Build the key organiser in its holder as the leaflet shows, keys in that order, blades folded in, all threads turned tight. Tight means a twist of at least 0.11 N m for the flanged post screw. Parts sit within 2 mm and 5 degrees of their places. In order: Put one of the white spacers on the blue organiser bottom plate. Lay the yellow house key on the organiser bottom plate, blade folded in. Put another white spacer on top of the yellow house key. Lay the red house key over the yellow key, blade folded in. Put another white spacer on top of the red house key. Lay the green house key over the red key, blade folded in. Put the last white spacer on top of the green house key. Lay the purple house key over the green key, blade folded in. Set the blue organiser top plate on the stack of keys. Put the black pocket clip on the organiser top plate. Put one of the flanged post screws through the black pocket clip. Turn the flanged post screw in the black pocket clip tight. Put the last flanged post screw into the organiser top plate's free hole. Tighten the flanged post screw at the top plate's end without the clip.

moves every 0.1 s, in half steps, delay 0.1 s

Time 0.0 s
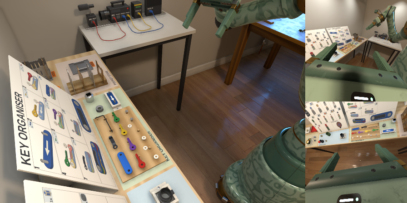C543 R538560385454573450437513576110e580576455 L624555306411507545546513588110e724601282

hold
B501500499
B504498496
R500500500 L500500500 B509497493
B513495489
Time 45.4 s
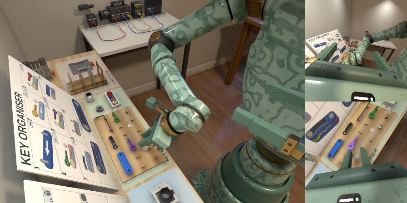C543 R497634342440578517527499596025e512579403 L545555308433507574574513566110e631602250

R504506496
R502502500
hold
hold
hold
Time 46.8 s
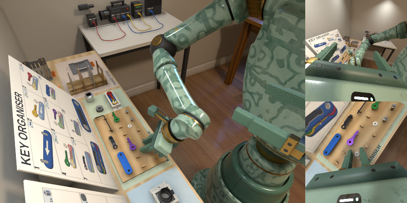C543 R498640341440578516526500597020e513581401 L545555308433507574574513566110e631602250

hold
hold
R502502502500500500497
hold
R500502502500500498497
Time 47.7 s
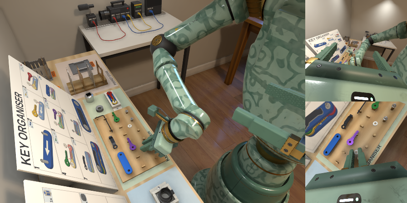C543 R498640341440578516526500597013e513581401 L545555308433507574574513566110e631602250

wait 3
R500500500
R500498500
R500492502
R498482504e494486502
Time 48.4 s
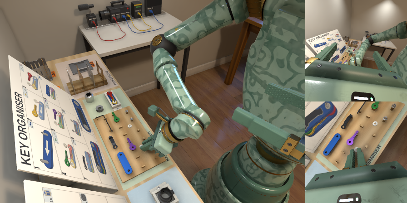C543 R498640341440578516526500597009e513581401 L545555308433507574574513566110e631602250

R497472508
R488468523
R477470542
R463472563
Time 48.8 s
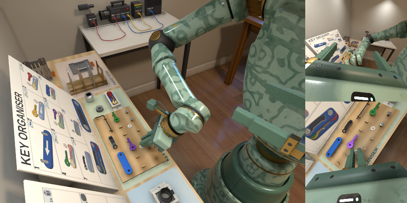C543 R496635344440578516526500597009e512578404 L545555308433507574574513566110e631601251

R456476578
R452480588
R451482590
R449486590
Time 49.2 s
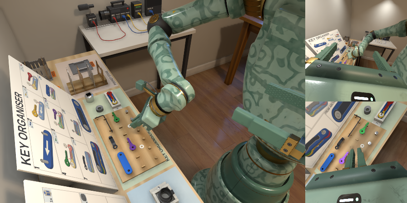C543 R487630360440578516526500597009e511570421 L545555308433507574574513566110e631601251

R449490590
R451496590
R451500590
R451504590
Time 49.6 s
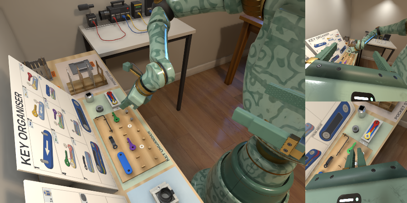C543 R476628380440579516526500597009e515560439 L545555308433507574574513566110e631601251

R451506590
R454508584
R461508571
R474510550
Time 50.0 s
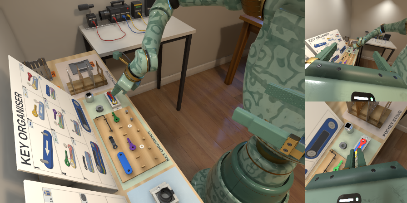C543 R465629399440579516526500597009e521553450 L545555308433507574574513566110e631601251

R484512531
R493512515
R498508504
hold
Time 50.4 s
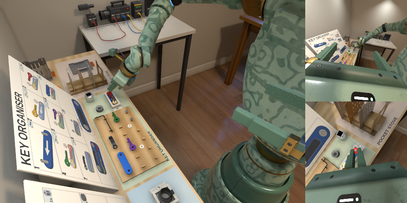C543 R461632406440579516526500597009e523552453 L545555308433507574574513566110e631601251

hold
hold
hold
R504496494502498500500
R509494485502496500500
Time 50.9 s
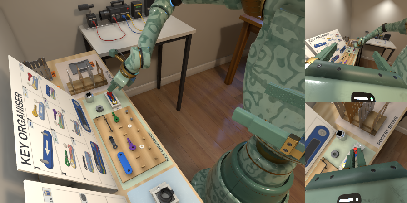C543 R461633406440579516526500597009e523552453 L545555308433507574574513566110e631601251

R518490467500492500500
R528488446500488500500
R538486425500484500500
R544488412500482500517e480514475
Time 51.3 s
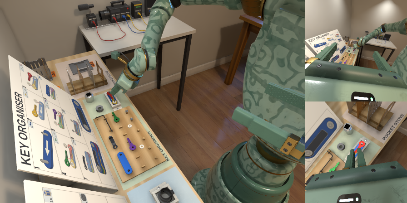C543 R466630397439579512519499598009e522553451 L545555309433507574574513566110e631601251

R547490408500480500500e475518466
R549492406500478500500e477524462
R549498408500478500500e477528456
R549502408500480500500
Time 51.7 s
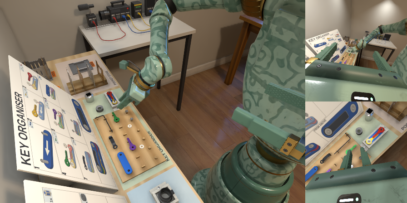C543 R476628377438578502503500600026e518557444 L545555308433507574574513566110e631601250

R547508406500480500500
R547512408500478500500
R549516410500478500500
R548516414498480500500
